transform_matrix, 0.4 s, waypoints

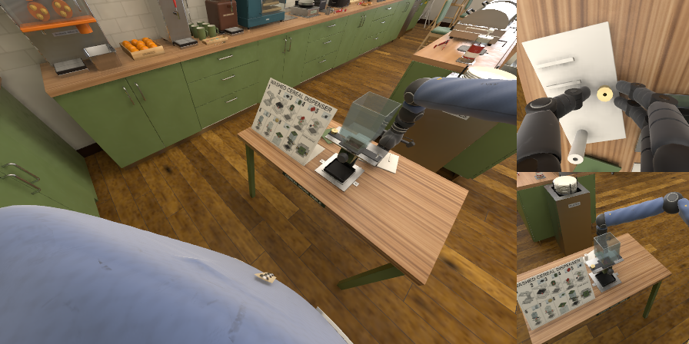R 968 -86 30, 0 0 -100, -98 21 -1, 42, tips 0 -33 176, 15 32 178, -15 31 178. Base. Camera 120 41 687, 50 37 -78, 59 -81 -1
matrix: -0.211 -0.977 0.005 0.968 -0.977 0.211 -0.004 -0.086 0.003 -0.005 -1.000 0.030; gripper: 0.042; thumb: 0.000 -0.033 0.176; index: 0.015 0.032 0.178; middle: -0.015 0.031 0.178
base: 0.000 0.000 0.000

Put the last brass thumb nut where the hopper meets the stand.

matrix: -0.212 -0.977 0.006 0.968 -0.977 0.211 -0.004 -0.085 0.003 -0.006 -1.000 0.029; gripper: 0.018; thumb: 0.000 -0.020 0.176; index: 0.015 0.018 0.178; middle: -0.015 0.019 0.178
